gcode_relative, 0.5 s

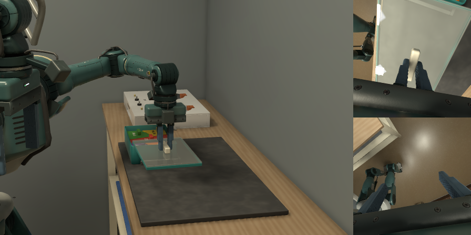R 291 -442 334, 0 0 -100, 0 -100 0, 110. L 399 278 116, 0 0 -100, 92 38 0, 15. Base. Camera 643 -1170 603, -14 95 -26, 99 15 0

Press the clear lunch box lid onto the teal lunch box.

T2 G91 G1 X-52.2 Y129.0 Z0.3 A-0.2 B-0.2 C-1.7 S0.0
